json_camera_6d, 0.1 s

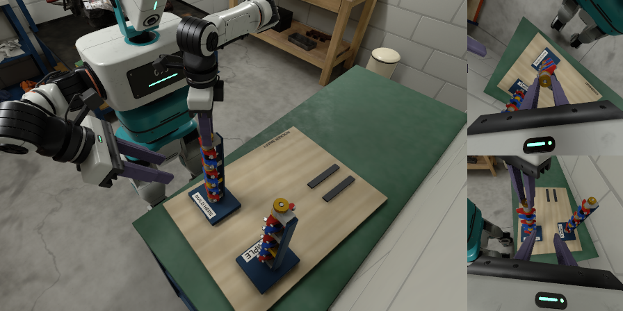R -154 28 587, 59 26 76, 44 69 -58, 47. L -66 -50 697, 0 65 76, 3 -76 65, 29. Base. Camera 835, 1 -65 -76
{"right": {"position": [-0.154, 0.028, 0.587], "rotation": [0.673, -0.679, -0.293, 0.440, 0.686, -0.580], "gripper": 0.047}, "left": {"position": [-0.066, -0.050, 0.697], "rotation": [-0.999, -0.025, 0.021, 0.033, -0.760, 0.649], "gripper": 0.029}, "base": [0.000, 0.000, 0.000]}

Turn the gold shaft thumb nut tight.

{"right": {"position": [-0.154, 0.027, 0.587], "rotation": [0.673, -0.679, -0.293, 0.440, 0.686, -0.580], "gripper": 0.047}, "left": {"position": [-0.069, -0.051, 0.698], "rotation": [-0.863, -0.391, 0.321, 0.506, -0.659, 0.557], "gripper": 0.001}, "base": [0.000, 0.000, 0.000]}
